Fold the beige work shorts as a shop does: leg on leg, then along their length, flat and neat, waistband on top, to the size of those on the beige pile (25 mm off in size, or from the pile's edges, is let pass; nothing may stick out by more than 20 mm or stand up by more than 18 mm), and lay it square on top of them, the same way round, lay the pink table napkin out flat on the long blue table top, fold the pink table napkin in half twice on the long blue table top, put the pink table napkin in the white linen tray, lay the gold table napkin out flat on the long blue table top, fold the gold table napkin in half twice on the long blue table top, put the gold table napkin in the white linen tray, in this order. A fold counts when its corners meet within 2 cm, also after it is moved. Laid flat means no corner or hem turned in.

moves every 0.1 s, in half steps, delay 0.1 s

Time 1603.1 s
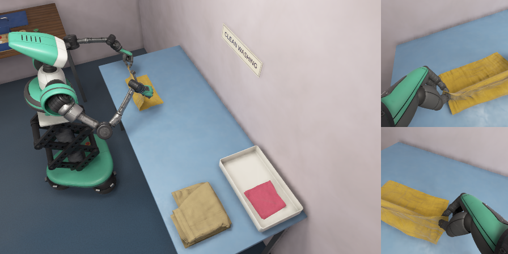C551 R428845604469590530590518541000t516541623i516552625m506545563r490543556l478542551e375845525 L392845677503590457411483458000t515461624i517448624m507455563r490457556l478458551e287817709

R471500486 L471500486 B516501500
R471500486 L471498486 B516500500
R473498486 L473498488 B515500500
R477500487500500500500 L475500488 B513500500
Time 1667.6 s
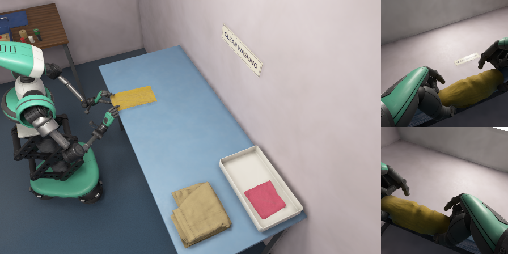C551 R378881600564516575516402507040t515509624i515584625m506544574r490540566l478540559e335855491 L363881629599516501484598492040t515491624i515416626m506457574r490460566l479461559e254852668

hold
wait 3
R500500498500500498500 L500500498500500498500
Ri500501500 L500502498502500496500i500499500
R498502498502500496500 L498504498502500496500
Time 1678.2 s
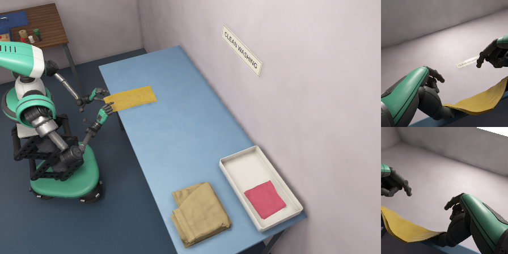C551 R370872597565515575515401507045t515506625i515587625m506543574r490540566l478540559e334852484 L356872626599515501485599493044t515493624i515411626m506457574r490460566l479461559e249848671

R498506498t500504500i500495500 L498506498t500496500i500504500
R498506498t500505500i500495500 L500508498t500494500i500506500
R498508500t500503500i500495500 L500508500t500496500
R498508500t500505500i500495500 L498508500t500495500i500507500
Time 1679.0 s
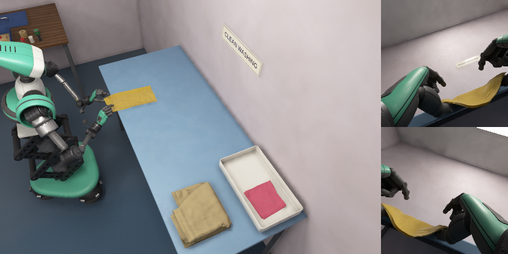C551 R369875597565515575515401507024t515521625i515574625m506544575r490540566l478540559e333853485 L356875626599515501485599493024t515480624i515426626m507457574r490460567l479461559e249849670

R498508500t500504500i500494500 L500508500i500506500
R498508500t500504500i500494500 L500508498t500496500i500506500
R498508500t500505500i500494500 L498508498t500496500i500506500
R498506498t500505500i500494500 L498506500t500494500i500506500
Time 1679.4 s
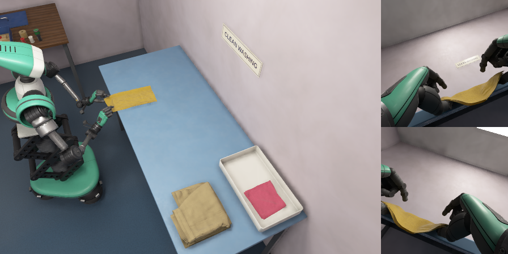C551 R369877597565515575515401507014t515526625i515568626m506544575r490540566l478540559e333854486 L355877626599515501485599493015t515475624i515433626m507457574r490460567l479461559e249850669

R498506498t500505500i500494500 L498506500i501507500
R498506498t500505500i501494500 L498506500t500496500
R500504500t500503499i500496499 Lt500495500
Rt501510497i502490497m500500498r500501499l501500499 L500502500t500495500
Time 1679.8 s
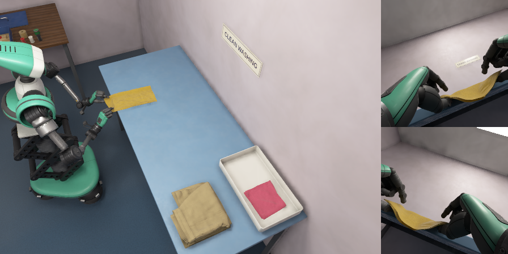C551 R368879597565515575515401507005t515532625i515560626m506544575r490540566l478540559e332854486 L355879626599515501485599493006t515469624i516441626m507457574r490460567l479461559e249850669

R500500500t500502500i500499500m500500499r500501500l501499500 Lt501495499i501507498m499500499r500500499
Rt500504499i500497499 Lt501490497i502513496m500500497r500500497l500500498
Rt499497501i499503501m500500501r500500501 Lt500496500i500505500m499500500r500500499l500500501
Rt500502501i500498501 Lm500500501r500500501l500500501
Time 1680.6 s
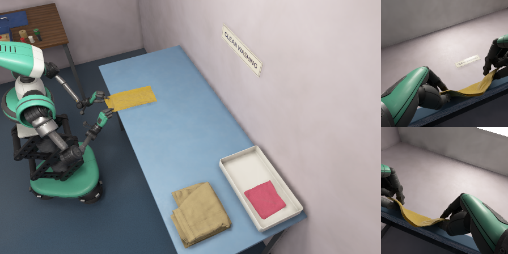C551 R368879597565515575515401507000t515539625i516554626m506544574r490540566l479539559e332855486 L355879626599515501485599493000t516462624i516448625m506457573r490460565l478461559e249851669

Rt500507499i501494498 Lm500500497r500500497l501499498
Rt500509497i501491497 Lm500500497l501500498
Rt502522491i504477491m500500497r500500498l500501498 Lm500500497r500500497l500500498
Rt504533483i507466482r500500497l500500497 Lm500500497r500500497l500500498
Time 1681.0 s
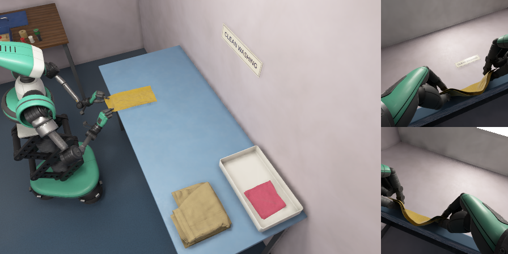C551 R368879597565515575515401507000t515540626i516555626m506544574r490540566l479539559e332855486 L355879626599515501485599493000t516461624i517448625m506457569r490460561l479460555e249851669

Rt505538480i508462479m500500497 Lm500500497l500500498
Ri508463479m500500497r500500497l501500497 Lm500500497r500499498l500499498
Rm500500497r500500497 Ll500499498
Rm500500497l501501498 Lm500499498
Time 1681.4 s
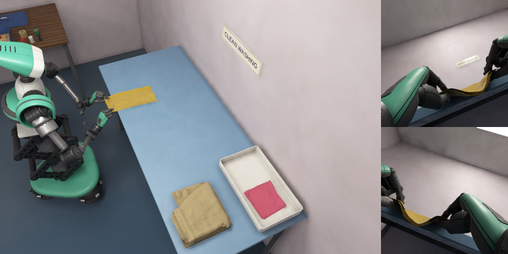C551 R368879597565515575515401507000t515539625i516553626m506544571r490540563l479539556e332855486 L355879626599515501485599493000t516461624i517448625m506456565r490460558l479460553e249851669

Rm500500497r500500497l500500498 Lr499499499l500499499
Rm500500497l500500498 Ll500499499
Rm500500497r500501497l500500498 Lm500499499r500499499
Rm500500497l500501498 Lr500499499
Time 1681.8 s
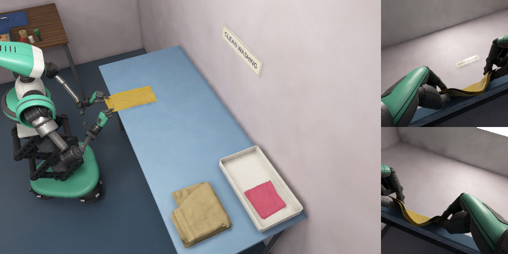C551 R368879597565515575515401507000t515539625i516553626m506544567r491540559l479539553e332855486 L355879626599515501485599493000t516461624i517448625m506455563r490459557l478459551e249851669

Lr500498499
Rm500501498r499501498l500501499
Rl500501499
Rr499501499
R500498500498500502500r500502499l500501500
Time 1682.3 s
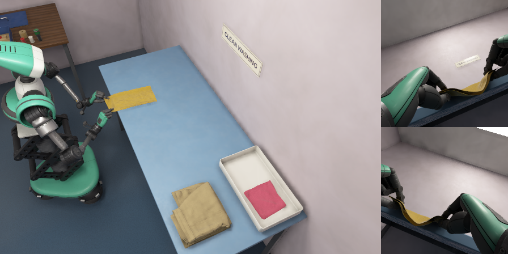C551 R368879597565515575515401507000t515539625i516553626m506545563r490542556l478541551e332855486 L355879626599515501485599493000t516461624i517448625m506455563r490457556l478458551e249851669

R500496500498500504500 L500498500498500504500
R500494500496502506500 L500494500496502506500
R500492500495502510500 L500492502497502510500
R502488500495504514500 L500488504495502514500
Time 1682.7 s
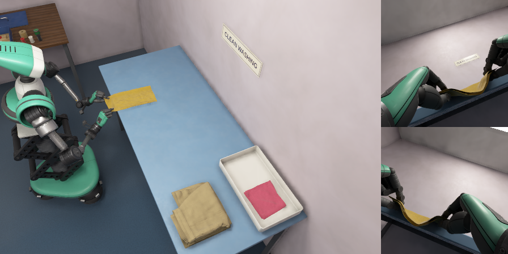C551 R368878597564519574519402509000t515539625i516553626m506545563r490543556l478542551e332854485 L355878626598519500482598491000t516461624i517448625m506455563r490457556l478458551e249850670

R502486500493504516500 L502484502493504518500e489474523
R502484502491504519500 L502482504491504521500
R502480500491504521500 L504480504491504521500
R502478502491504523500 L504480504491504521500
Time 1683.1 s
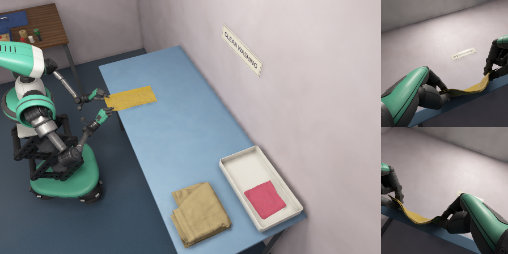C551 R369876597563531571531406513000t515540625i516553626m506545563r490543556l478542551e332852482 L355876627595532497468594487000t516461624i517448625m506455563r490457556l478458551e246845674

R504478502491504521500 L506478504491506521500
R506478502491504521500 L506478504491506521500
R506478500491504521500 L506478504491504521500
R506480500491502521500 L506478506491502521500
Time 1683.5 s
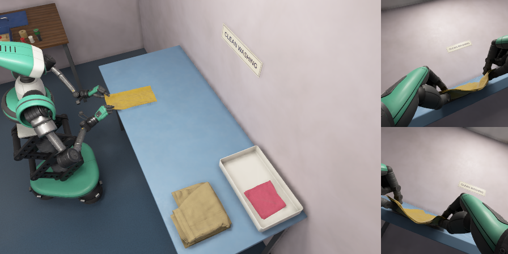C551 R370872597559545567546413518000t515540625i516553626m506545563r490543556l478542551e332850479 L356872627589545491454587483000t516461624i517448625m506455563r490457556l478458551e244840678

R508478501491500521500e516482493 L508478505491500521500
R510478503491500521500 L512478505491500521500
R514478505491500523500 L514478505491500523500
R516476505491500523500 L516476507491500523500
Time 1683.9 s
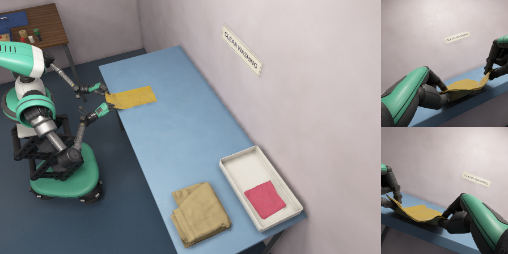C551 R371868597552558563559422523000t515540625i516553626m506545563r490543556l478542551e334847477 L358868628581558487441578478000t516461624i517448625m506455563r490457556l478458551e243835680

R516476505491500523500 L516476507491500521500
R518476505491500521500 L518476507491500521500
R518476505491500521500 L521476509491498523500
R520476507491500523500 L521474509491500523500
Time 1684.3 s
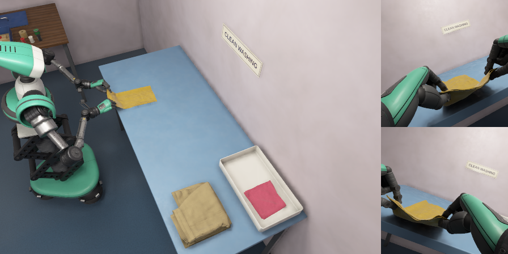C551 R375864598542569559570434527000t515540625i516554626m506545563r490543556l478542551e338844478 L362864629571569483430566473000t516461624i517448625m506455563r490457556l478458551e245830683

R520476507491500523500 L521476509491500523500
R520476507491500523500 L521476509491500523500
R520478507491500521500 L521476509491500523500e531468510
R523476509491500521500 L523476509491500521500e531468510
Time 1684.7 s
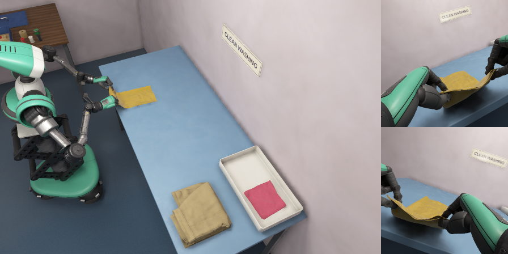C551 R379859600530578555580448531000t515540625i516554626m506545563r490543556l478542551e343840480 L366859631559578479420552470000t515461624i517448625m506455563r490457556l478458551e249825685

R523476509491500521500 L523476509491498521500
R523476509491500521500e529474518 L525476508493498518500
R523476509493500518500e527474518 L525476508493500518500
R525476508493500518500 L525476510493500518500
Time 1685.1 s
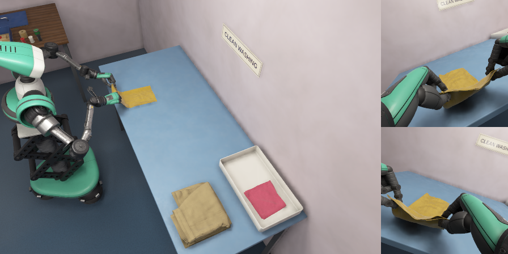C551 R383855601519584551586460533000t515540625i516554626m506545563r490543556l478542551e349835483 L370855632549584475414540467000t515461624i517448625m506455563r490457556l478458551e256819687

R525476508493500516500 L525476510493500518500
R525476510493500516500 L525476508493500518500
R527478510493500518500 L527478510493500518500
R527476510493500520500 L527478510491500519500
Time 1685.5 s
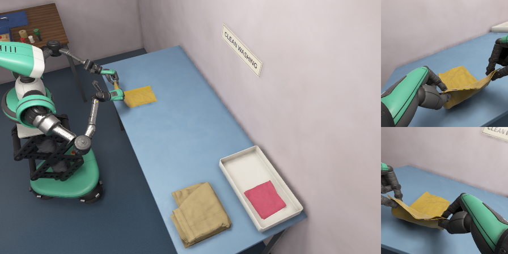C551 R387851603509588546590473534000t515540625i516554626m506545563r490543556l478542551e354831488 L375850634537588471410527466000t515461624i517448625m506455563r490457556l478458551e263815687

R527480510491500521500 L527480510491500519500
R527484510491500519500 L527482510491500521500
R529486510493500516500 L529486510493500518500
R529486512495500514500 L531486510495500514500
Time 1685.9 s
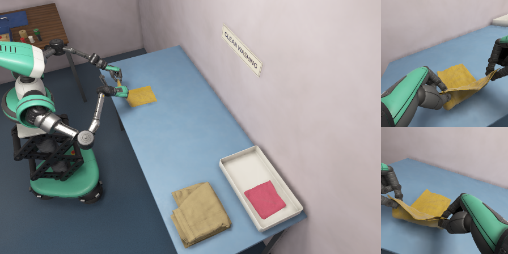C551 R393846605494591541593490536000t515540625i516554626m506545563r490543556l478542551e358828494 L381846636522591465407509465000t515461624i517448625m506455563r490457556l478458551e270811685

R531488512495500514500 L531488512495500512500
R531490512495500514500 L531490514495500512500e535484488
R531494512495500512500 L531494512495500514500
R533498512495500512500 L533496512497500512500
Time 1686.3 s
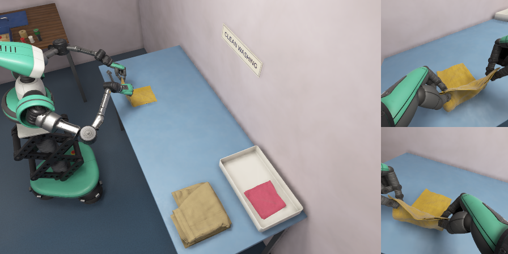C551 R399844608484591537593502536000t515540625i516554626m506545563r490543556l478542551e361825501 L387844639513591461406499465000t515461624i517448625m506455563r490457556l478458551e278809683

R533502512495502510500 L531502512497498510500
R531506512497500510500 L531508512497498510500
R527508510497500508500 L527510510497500510500
R523508509496500506500 L523510509497500508500
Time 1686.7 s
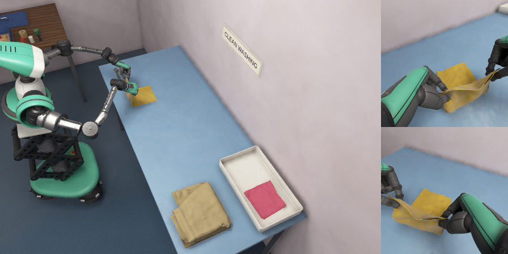C551 R406845610476591534593511536000t515540625i516554626m506545563r490543556l478542551e363824508 L393845641506591459407490465000t515461624i517448625m506455563r490457556l478458551e285808679

R516508507498500504500 L516508507498500504500
R512506505 L510506503
R506502502500502502500e502492504 L504502502500500502500
hold
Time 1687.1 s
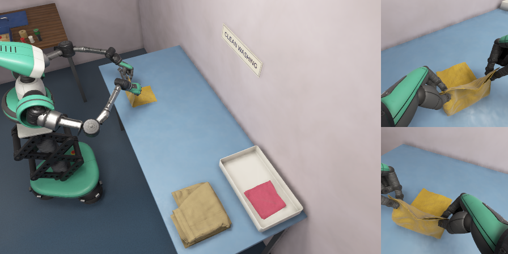C551 R409847611474591533592514536000t515540625i516554626m506545563r490543556l478542551e363823512 L396847642503591458407487465000t515461624i517448625m506455563r490457556l478458551e290808676

L500498500
hold
hold
hold
hold
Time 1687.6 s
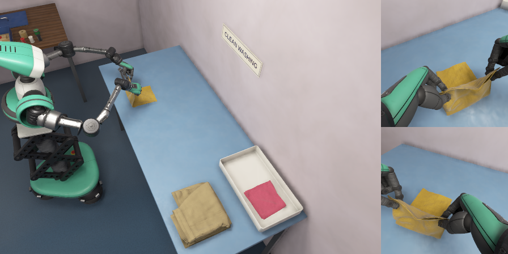C551 R409847611473590533593514535000t515540625i516554626m506545563r490543556l478542551e364822512 L397847642502591458407486465000t515461624i517448625m506455563r490457556l478458551e290808676

hold
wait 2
R498500498 L498500500
R496500498 L496500498 B501500500
R494498496 L494500496 B503500500
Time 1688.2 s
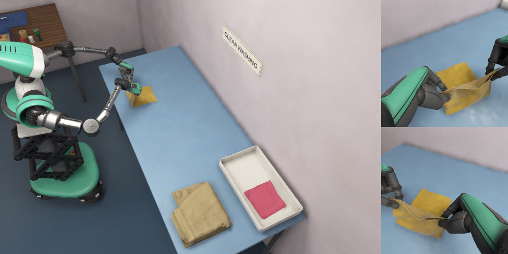C551 R409847611473590533593514535000t515540625i516554626m506545563r490543556l478542551e364822512 L396847642502591458407486465000t515461624i517448625m506455563r490457556l478458551e290808676

R492498497 L492498497 B505500500
R492500497 L490500497 B506500500
R488502495 L488500495 B507500500
R484500493 L486500493 B508500500
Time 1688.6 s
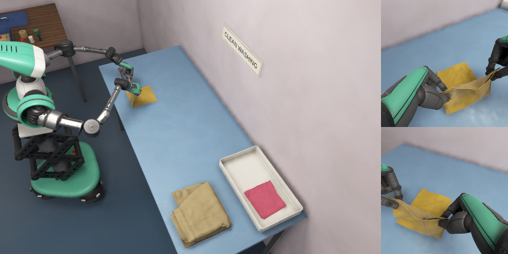C551 R409847611474590533593514535000t515540625i516554626m506545563r490543556l478542551e365823511 L396847642502591458407486465000t515461624i517448625m506455563r490457556l478458551e290808677

R481498491 L484498493 B510500500
R481498491 L481498491 B511499500
R479500491 L479500489 B512499500
R477500489 L477500489 B512500500
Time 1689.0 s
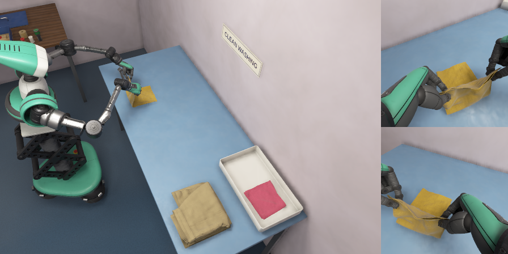C551 R409846611474591533593514535000t515540625i516554626m506545563r490543556l478542551e368823510 L396847642502591458407486465000t515461624i517448625m506455563r490457556l478458551e291808681

R475498488 L475498488 B513500500
R473498490 L473498490 B514500500
R471500488 L471500488 B515499500
R473502486 L473500486 B516500500
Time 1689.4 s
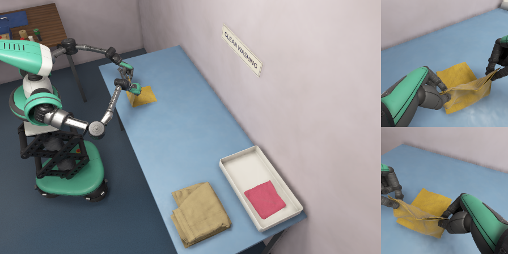C551 R409846611474590534593514535000t515540625i516554626m506545563r490543556l478542551e372824509 L396847642502591458407486465000t515461624i517448625m506455563r490457556l478458551e293809685

R471500486 L471500486e479494511 B517499500
R469498486 L469498486 B517500500
R469498488 L469498488 B517499500
R469500486 L469500486 B517500500
